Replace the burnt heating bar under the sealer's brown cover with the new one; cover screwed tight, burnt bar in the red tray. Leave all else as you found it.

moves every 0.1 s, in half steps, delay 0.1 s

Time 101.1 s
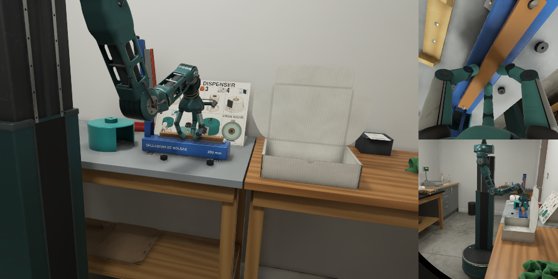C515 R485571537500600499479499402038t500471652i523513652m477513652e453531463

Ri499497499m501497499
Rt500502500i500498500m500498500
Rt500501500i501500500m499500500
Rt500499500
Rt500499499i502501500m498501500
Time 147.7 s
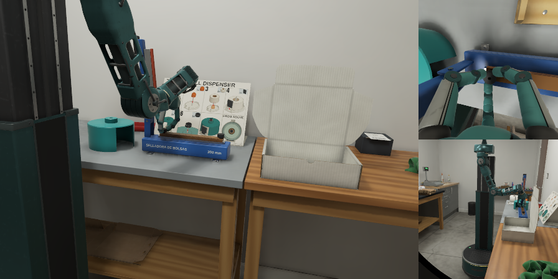C515 R458567546482597519573526436019t500487649i516509652m481511652e453531465

R502502491496542501500t500511494i476488484m529484481
R502500491496532501500i476489484m529484481
R500500492498520500500i476489484m529485481
Rt500511494m525486484
R500504498498502500500
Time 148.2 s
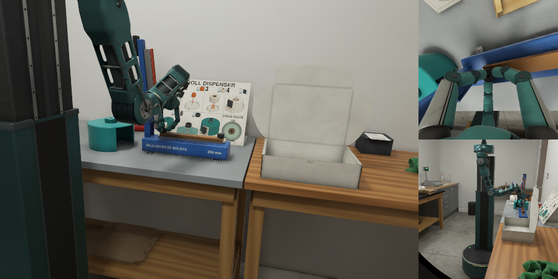C515 R458566545487597522550525417016t500488648i515509651m483510652e449534459

hold
Rt500509495i483490489m518489489
Rt500503499i494496497m507496497
R500502498t500499500i501500500m499500500
Rt500498500
Rt500498500i501501500m499501500
Rt500497501i502501500m498501500
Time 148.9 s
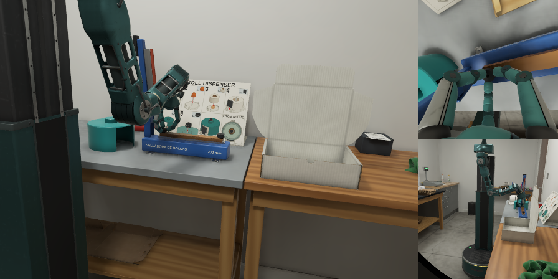C515 R458566544488597522548525416019t500486648i517510651m482511652e449534459

Rt500492502i506503500m495503500
R498502500t500485503i508505500m494504500
Rt500481504i507504501
Rt500487503m497502500
Rt500499502i499499501m501499500
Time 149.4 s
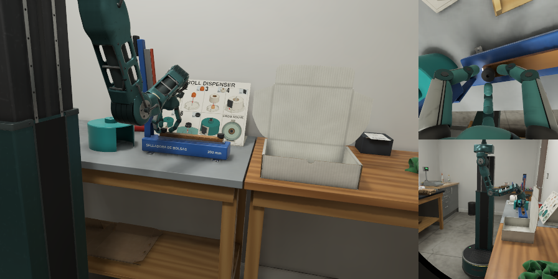C515 R458567544488597522548525416042t500469651i525514652m475514652e449534459

hold
R500496500t500505500
Rt500504499i495497499m505497499
R500498500500498500500t500511496i486492494m514492495
R502502500500490500500t500501500i501500500m500500501
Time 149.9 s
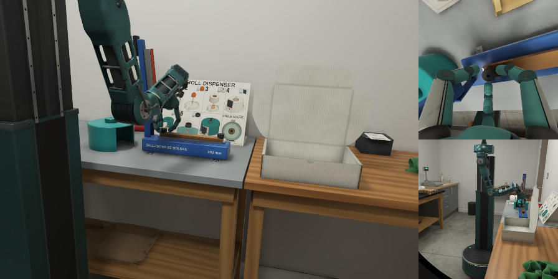C515 R458566544488597522548525416033t500473652i521512652m479512652e449534459

R503504497501478498500
R504502499501466498500i507504502m493504502
R502502500501458498500i503502501m497502501
R502500501501454498500m499501500
R500500502501454498500
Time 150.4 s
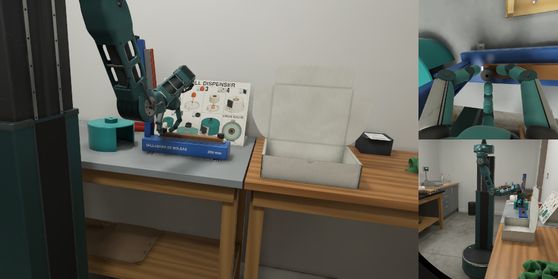C515 R458567544484597519569525432036t500474652i523513652m477513653e452532462

R500500502502454500500
R500502502502454500500
R500502502501454498500
R500502502501456498500
R500500502502462500500
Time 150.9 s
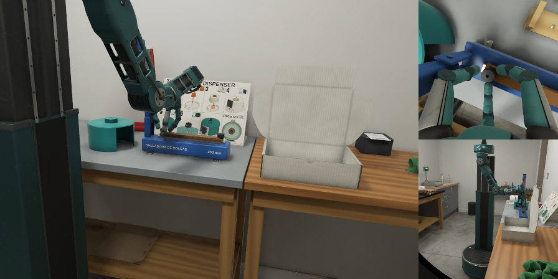C515 R458567544479597513591524466036t500474652i523513653m477513653e457527471

R500500500502470500500
R500498500502482500500
hold
hold
R500500500
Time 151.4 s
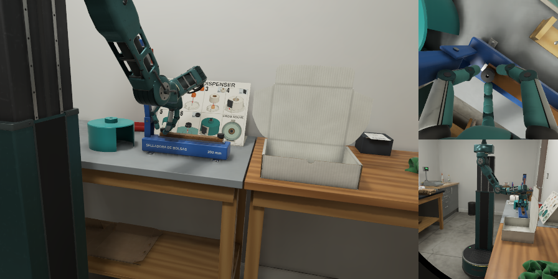C515 R458567544477597511596525484036t500474652i523513653m477513653e460523476

Rt500503500i497499500m503498500
Rt500508500i493496500m508496500
R498500500m506497500
R498500500500500498500t500506498i492495497m508495497
R500500500500502498500t500511494i485491491m516491491
R500500500498510500500t500513493i483490490m518489489
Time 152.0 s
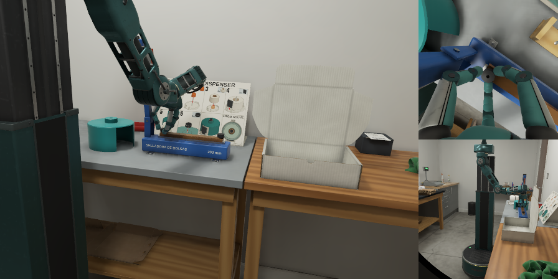C515 R458567545478597511596524484025t500479653i518510653m482510653e459523477

R500500500499522502500t500514493i483490490m519489488
R500498500499534502500t500515492i481489488m522487486
R500498498498542500500t500517491i479488486m523486484
R500498498498546500500t500514493i481489489m520488487
R500498500499546502500t500516492i479488487m521487486
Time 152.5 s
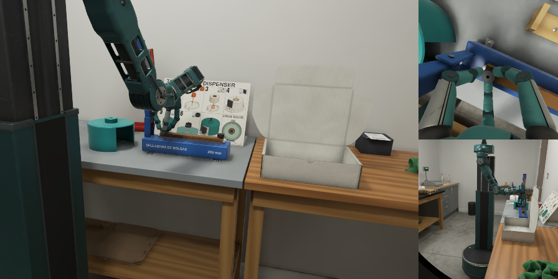C515 R458567544479597513589524462021t500481651i516509651m484509651e457526472

R500498500499548502500t500517491i478487486m522487486
R500498498499548502500
R500498498499548502500
R500498500499546502500
R500498500499540502500
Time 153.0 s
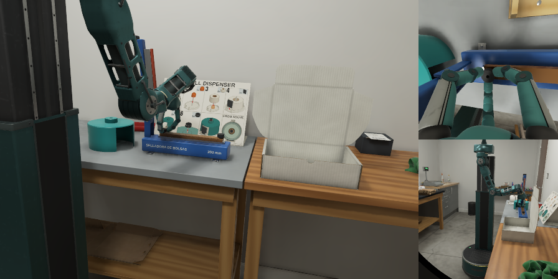C515 R458567544484597519566524429021t500481651i516509651m484509651e452532463

R500498500500532502500
R500498500500520500500
hold
hold
Rt500513494i483490490m517490490
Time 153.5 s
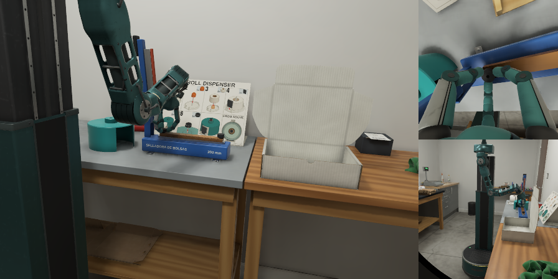C515 R458567544488597521549525416021t500481651i516509651m484509651e449534459

Rt500504498i494497497m506496497
Rt500499500i501500500m499500500
Rt500499500
Rt500498500i501501500m499500500
Rt500498500i502501500m499501500
Rt500494500i506503500m495503500
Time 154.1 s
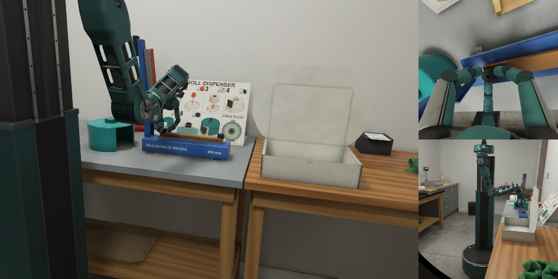C515 R458567544488597522548525416026t500479651i518510652m481511652e449534459

Rt500493501i507504501m493504500
Rt500494501
Ri504502501
R501496496t500495500i504503500m496502500
R505486488t500491500i510506500m492504500
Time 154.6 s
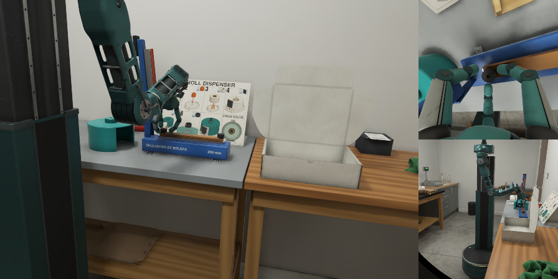C515 R458567544488597522548525416042t500471652i525514652m474515652e449534459

R516476473i508505500
R532470447504504499500i505503500
R545462425510510498500
R552450413519518493500
R554438412524522490500
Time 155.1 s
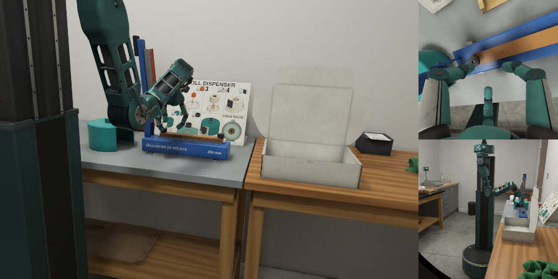C515 R465559533491596527544528415060t500462652i533519652m467519652e449536452

R554434412526524487500
R547442424522520488500
R534458446516516492500
R521476468509510496500
R511490487
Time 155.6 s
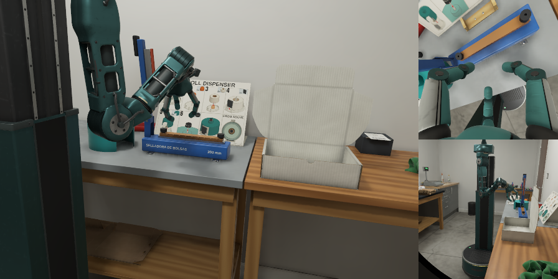C515 R477545514505589546532542415060t500462652i533519652m467519652e442539436

hold
hold
hold
hold
hold
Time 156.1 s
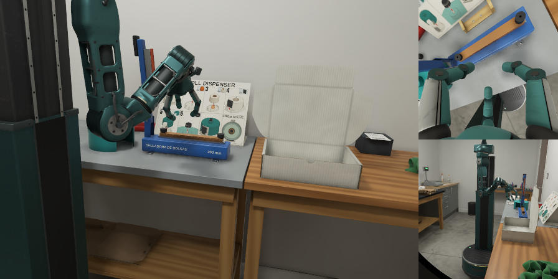C515 R478544514506589546532542415060t500462652i533519652m467519652e441539435

hold
hold
hold
hold
hold
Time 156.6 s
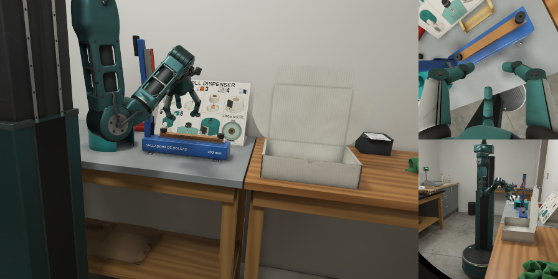C515 R478544514506589546532542415060t500462652i533519652m467519652e441539435

done
